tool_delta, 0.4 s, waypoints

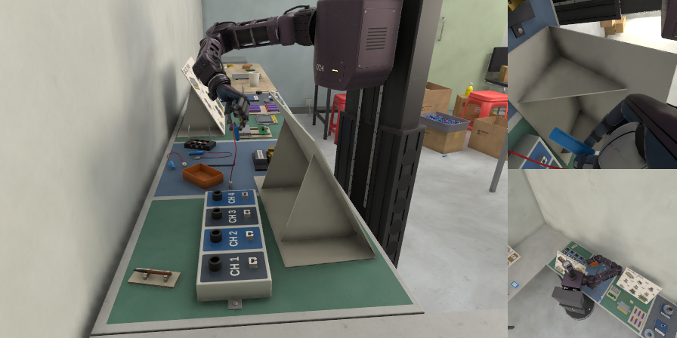R -49 284 903, -7 72 -69, 100 0 -9, 3, tips 14 28 105, 13 50 105, 5 38 53, -8 36 47, -18 35 43. Base. Camera 460, 0 41 91, 100 0 0

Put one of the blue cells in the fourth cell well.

R465482575491467488497t501518493i503483493m500500499r499500499l500500500 B500500500
